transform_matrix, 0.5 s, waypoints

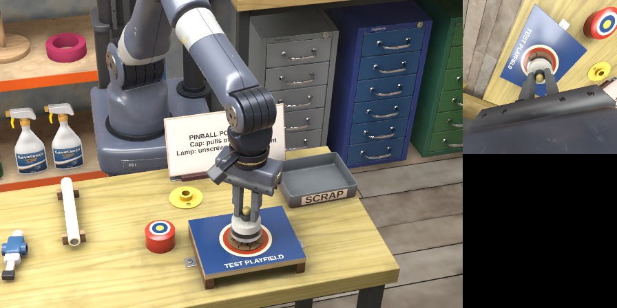R 570 144 107, 0 0 -100, -60 -80 0, 21. Camera 1597 -120 1036, -78 18 -60, 21 98 2
matrix: 0.802 -0.598 -0.004 0.570 -0.598 -0.802 -0.003 0.144 -0.001 0.005 -1.000 0.107; gripper: 0.021

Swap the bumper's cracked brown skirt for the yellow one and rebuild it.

matrix: 0.888 0.460 -0.003 0.570 0.460 -0.888 -0.002 0.145 -0.003 0.000 -1.000 0.109; gripper: 0.014
